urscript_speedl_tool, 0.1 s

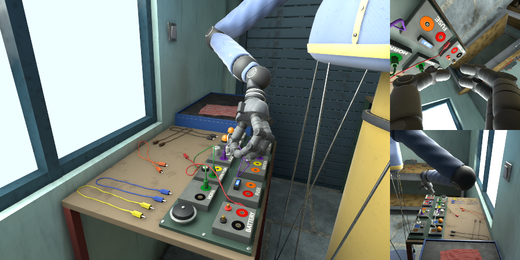R 138 298 572, -24 72 -65, 47 -51 -73, 18, tips 0 -21 159, 15 20 160, -15 20 160. Base. Camera 453, 0 36 93, 100 -1 0

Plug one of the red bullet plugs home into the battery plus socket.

speedl(in_tool([-0.021, -0.029, 0.028, 0.09, 0.32, 0.95]), a=5)
rq_move(225)
set_thumb([0.000, 0.000, 0.000])
set_index([0.000, 0.000, 0.000])
set_middle([0.000, 0.000, 0.000])
set_base([0.000, 0.000, 0.00])
